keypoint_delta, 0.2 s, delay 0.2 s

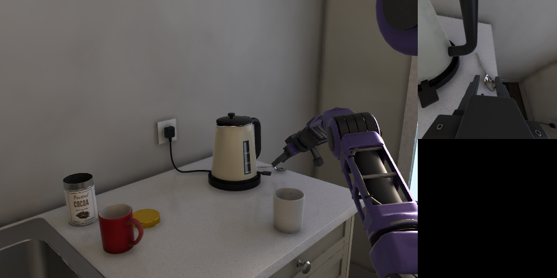R 243 459 1227, -36 67 64, 80 -13 59, 35. Camera 503, -1 29 96, 100 2 0

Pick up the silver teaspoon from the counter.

R477512524507500504495502495
